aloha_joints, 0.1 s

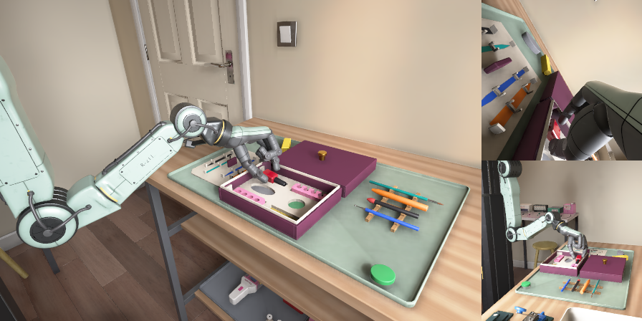R joints 3 -3 123 -6 -63 -24, 597 -52 43, 34 -36 -87, 93 25 26, 18, tips 20 30 149, 20 81 150, 8 53 84, -14 49 74. Torso joints 574. Camera 206 -623 422, 42 79 -45, 86 -50 -7
[0.050, -0.059, 2.155, -0.112, -1.099, -0.412, 0.15, 0.020, 0.030, 0.149, 0.020, 0.081, 0.150, 0.008, 0.053, 0.084, -0.014, 0.049, 0.074, 0.574]

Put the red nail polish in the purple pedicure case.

[0.048, -0.047, 2.159, -0.116, -1.121, -0.416, 0.12, 0.020, 0.034, 0.149, 0.020, 0.077, 0.150, 0.007, 0.053, 0.090, -0.014, 0.048, 0.079, 0.574]
